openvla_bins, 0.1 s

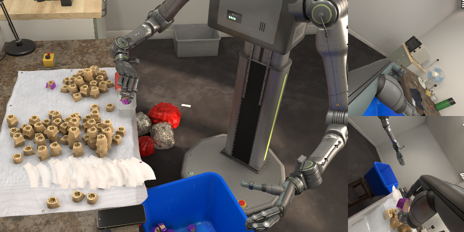R -203 -77 1705, -18 98 1, 59 12 -80, 23, tips 18 27 148, 18 82 149, 8 54 74, -12 51 67, -26 50 60. L 231 269 1243, -100 3 3, 0 -71 70, 114, tips 18 13 147, 25 -124 148, 5 -124 149, -15 -125 145, -33 -123 122. Camera 1915, 3 -76 -65

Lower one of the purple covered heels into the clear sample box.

126 123 135 127 137 129 16 128 128 128 128 128 128 128 128 128 128 128 128 128 128 128 128 128 128 128 128 128 255 128 128 128 128 128 128 128 128 128 128 128 128 128 128 128
